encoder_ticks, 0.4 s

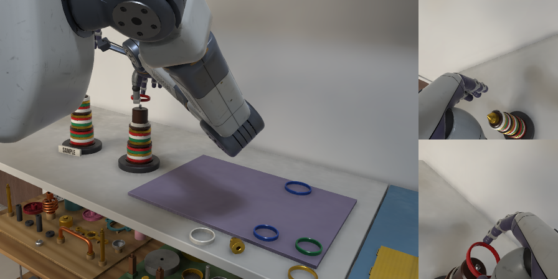R joints 43 20 -49 101 11 -74 56, 637 -45 209, 26 17 -95, 97 -2 26, 75, tips 16 15 108, 21 79 126, 4 131 118, -15 128 112, -33 115 94. L joints 83 31 -72 94 53 -86 58, 640 109 338, 0 0 -100, -100 0 0, 96, tips 15 12 123, 21 -106 124, 4 -106 125, -13 -107 122, -28 -104 102. Torso joints 802. Base. Camera -427 -375 468, 94 11 -32, 14 -99 7
2541,2280,1492,3192,2174,1210,2690,75,16,15,108,21,79,126,4,131,118,-15,128,112,-33,115,94,2996,2405,1228,3118,2654,1075,2710,96,15,12,123,21,-106,124,4,-106,125,-13,-107,122,-28,-104,102,802,0,0,2048

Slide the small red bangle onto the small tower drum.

2533,2270,1480,3160,2173,1211,2680,60,16,16,108,22,72,125,4,131,119,-15,128,112,-34,115,94,2996,2406,1228,3118,2654,1075,2710,96,15,12,123,21,-106,124,4,-106,125,-13,-107,122,-28,-104,102,802,0,0,2048
